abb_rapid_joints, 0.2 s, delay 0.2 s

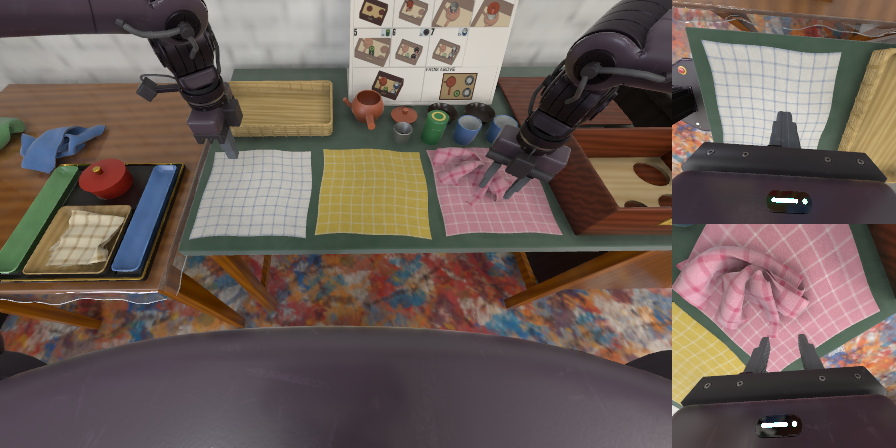R joints 129 58 -135 104 -75 17 -15, 465 -336 807, 0 1 -100, -56 -83 -1, 40. L joints 125 33 -130 93 -70 28 54, 530 217 841, 0 0 -100, 100 -1 0, 0. Torso joints 555. Base. Head 0 60. Camera 122 -1 1249, 50 0 -87, 0 -100 0
T_ROB_R: MoveAbsJ [129.3,57.9,-134.9,104.3,-74.7,17.1,-15.2], vmax, fine, tool0;
T_ROB_R: g_MoveTo 40.5;
T_ROB_L: MoveAbsJ [125.5,33.2,-130.1,92.9,-69.7,27.8,53.9], vmax, fine, tool0;
T_ROB_L: g_MoveTo 0.0;
Set_torso [555.3];
Set_base [0.0,0.0,0.0];
Set_head [0.0,59.9];

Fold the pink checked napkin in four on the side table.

T_ROB_R: MoveAbsJ [126.4,54.7,-132.9,102.8,-73.8,16.6,-6.0], vmax, fine, tool0;
T_ROB_L: MoveAbsJ [125.5,33.2,-130.1,93.0,-69.7,27.8,53.9], vmax, fine, tool0;
Set_base [0.1,-0.1,0.0];
